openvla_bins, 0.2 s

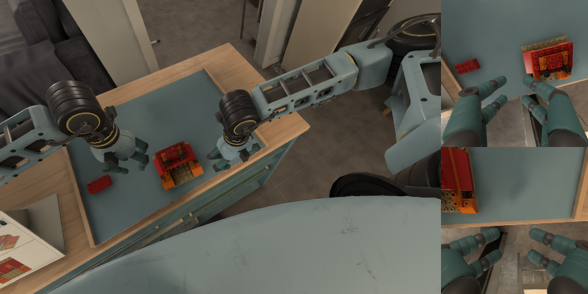R 35 35 577, 0 45 89, 88 -43 22, 38, tips 18 -27 112, 19 27 111, -19 27 111, -19 -27 112. L -229 39 512, 0 45 89, 97 -20 10, 25, tips 18 21 131, 19 -20 131, -19 -20 131, -19 20 131. Base. Head -19 63. Camera 1445, 0 -45 -89

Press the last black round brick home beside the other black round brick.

done
